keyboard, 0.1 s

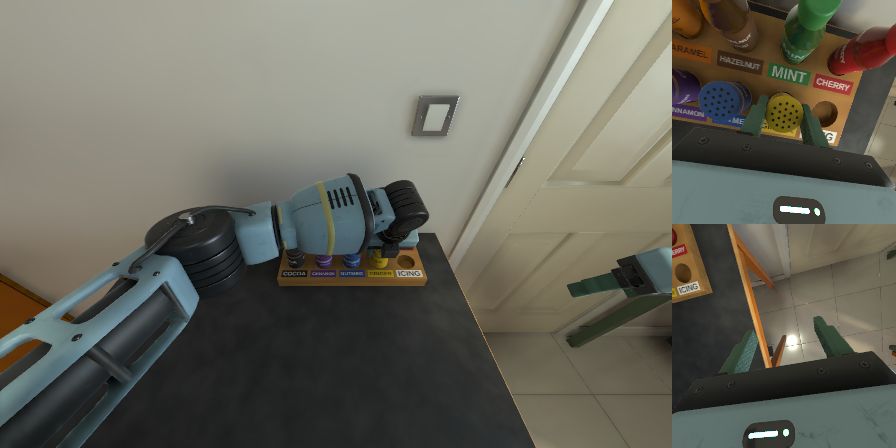R 427 313 193, -1 94 34, 100 1 0, 79. L 112 431 373, 0 94 34, 100 1 0, 43. Base. Head 0 42. Camera 1353, 0 67 74, 100 0 0

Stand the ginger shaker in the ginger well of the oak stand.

L> f1 w1 x4
